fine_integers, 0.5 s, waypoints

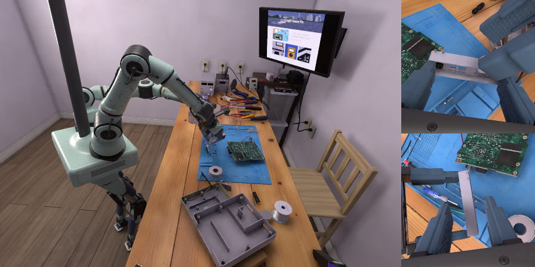R 400 -399 200, 58 15 -80, -3 -98 -21, 43. L 421 -371 161, -3 -78 -63, -100 3 0, 81. Camera -225 -965 755, 56 61 -55, 76 -65 4
39963,-39944,19987,-28056,1456,-8894,4319,42065,-37068,16142,16568,-17125,7871,8113

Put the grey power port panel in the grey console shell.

41750,-39575,17864,-28096,1391,-9103,4319,42061,-37066,16135,16567,-17123,7870,9100
